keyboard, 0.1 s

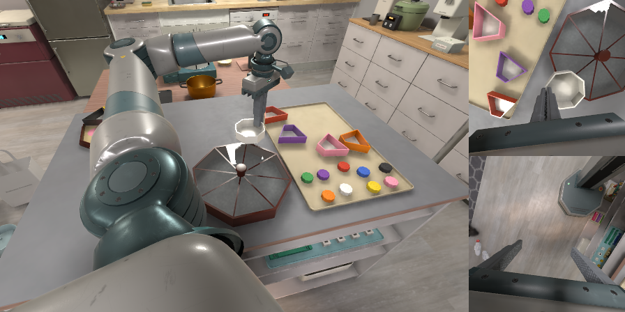R 524 243 -251, 0 100 0, -47 0 88, 128. L 80 424 603, 1 100 0, -66 1 -75, 3. Base. Head 62 44. Camera 537, 0 70 72, 100 0 0

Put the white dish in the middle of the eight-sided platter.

L> a28 w7 e2
